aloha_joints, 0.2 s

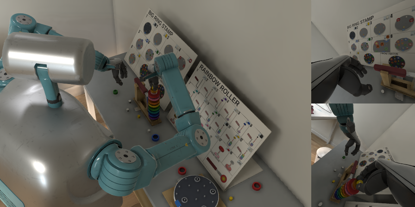R joints 70 10 -54 90 54 -81 8, 520 44 1009, 0 0 -100, 57 82 0, 7, tips 15 36 124, 24 58 125, 6 58 124. L joints 102 55 -115 119 38 -64 119, 521 233 931, 15 -27 -95, -87 -49 0, 32, tips 15 -23 124, 24 -71 125, 6 -70 125. Torso joints 310. Base. Camera -254 -628 1975, 53 45 -72, 66 -75 1
[1.772, 0.951, -2.013, 2.078, 0.660, -1.110, 2.078, 0.34, 0.015, -0.023, 0.124, 0.024, -0.071, 0.125, 0.006, -0.070, 0.125, 1.224, 0.170, -0.945, 1.578, 0.946, -1.411, 0.148, 0.07, 0.015, 0.036, 0.124, 0.024, 0.058, 0.125, 0.006, 0.058, 0.124, 0.310, 0.000, 0.000, 0.000]

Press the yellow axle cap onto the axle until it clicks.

[1.772, 0.952, -2.013, 2.080, 0.660, -1.112, 2.079, 0.34, 0.015, -0.023, 0.124, 0.024, -0.071, 0.125, 0.006, -0.070, 0.125, 1.229, 0.170, -0.942, 1.582, 0.950, -1.420, 0.152, 0.00, 0.017, 0.053, 0.118, 0.022, 0.049, 0.121, 0.005, 0.050, 0.122, 0.311, 0.000, 0.000, 0.000]
